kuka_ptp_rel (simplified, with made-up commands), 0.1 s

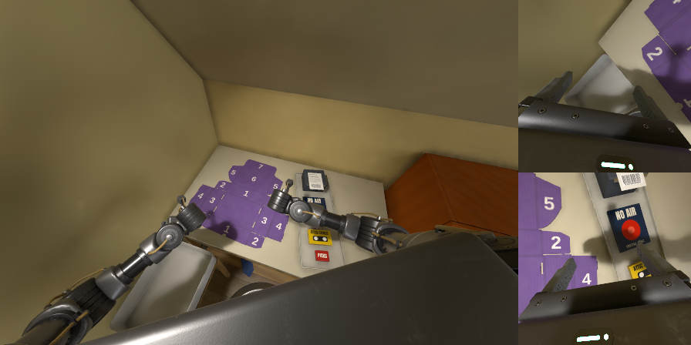R joints 21 26 -58 99 8 -102 66, 466 -261 143, 28 -46 -84, -42 -85 33, 110. L joints 24 24 -59 101 2 -108 48, 467 242 170, 28 50 -82, 6 -86 -50, 110. Torso joints 945. Base. Camera 124 -19 875, 61 -15 -78, -24 -97 0

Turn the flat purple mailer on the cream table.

R: PTP_REL {A1 2.06, A2 -1.42, A3 -5.54, A4 -0.94, A5 0.37, A6 -1.95, A7 7.63}
R: GRIP(70.0)
L: PTP_REL {A1 2.88, A2 1.85, A3 -7.54, A4 0.97, A5 -0.34, A6 0.11, A7 12.16}
